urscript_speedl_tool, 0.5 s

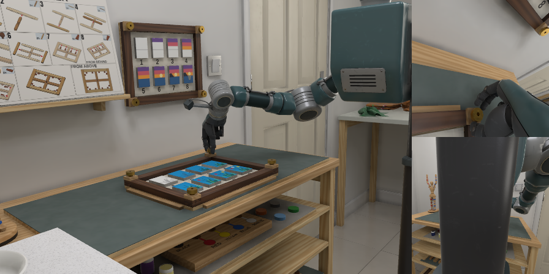R 5 293 1292, 1 100 0, -24 0 97, 29, tips 14 25 124, 24 69 126, 7 68 125, -10 40 64, -21 39 58. Base. Camera 357, -1 19 98, 100 4 0

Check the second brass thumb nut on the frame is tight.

speedl(in_tool([0.001, 0.001, 0.000, 0.00, 0.00, -0.01]), a=5)
rq_move(178)
set_thumb([0.000, 0.000, 0.000])
set_index([0.000, 0.000, 0.000])
set_middle([0.000, 0.000, 0.000])
set_ring([0.000, 0.002, 0.002])
set_little([0.000, 0.000, 0.002])
set_base([0.000, 0.000, 0.000])
